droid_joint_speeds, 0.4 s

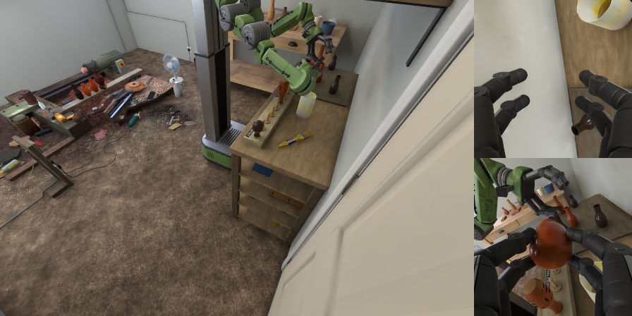R joints 25 38 29 13 145 -161 82, 574 -190 1093, -9 98 -17, 89 1 -45, 32, tips 19 -26 146, 18 22 146, -18 23 146, -18 -27 146. L joints -15 -13 42 97 37 -90 24, 587 16 1086, 69 -36 -63, -62 17 -77, 60, tips 18 38 146, 18 -38 146, -18 -38 146, -18 37 146. Torso joints 807. Base. Camera 721 -1198 1514, -31 59 -75, 88 48 1

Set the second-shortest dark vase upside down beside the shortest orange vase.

[0.05, -0.20, 0.51, -0.10, -0.43, -0.17, -0.11, 0.87, -0.001, 0.005, -0.003, 0.001, -0.006, -0.005, 0.001, -0.006, -0.005, 0.000, 0.006, -0.005, 0.34, 0.10, 0.17, -0.27, 0.13, -0.70, -0.10, 0.52, 0.000, 0.000, 0.000, 0.000, 0.000, 0.000, 0.000, 0.000, 0.000, 0.000, 0.000, 0.000, 0.000, 0.000, 0.000, 0.000]
